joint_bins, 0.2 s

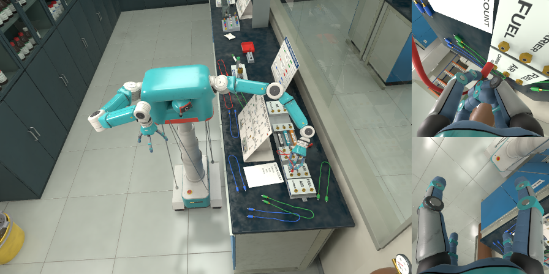R joints 90 43 -52 103 102 -110 -8, 401 -120 1186, 0 0 -100, 0 100 0, 126, tips 0 -73 123, 72 0 123, 0 72 123, -72 0 123. L joints 58 87 -104 55 12 52 75, 486 636 963, 64 -42 -64, -54 34 -77, 0, tips 0 -15 99, 6 0 123, 0 15 77, -10 0 123. Torso joints 510. Base. Camera 1345 229 2226, -67 -5 -74, 3 100 -8

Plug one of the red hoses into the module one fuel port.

128 128 128 128 128 128 128 255 128 128 128 128 128 128 128 128 128 128 128 128 121 125 131 124 134 130 121 0 128 128 128 128 128 128 128 128 128 128 128 128 128 128 128 128
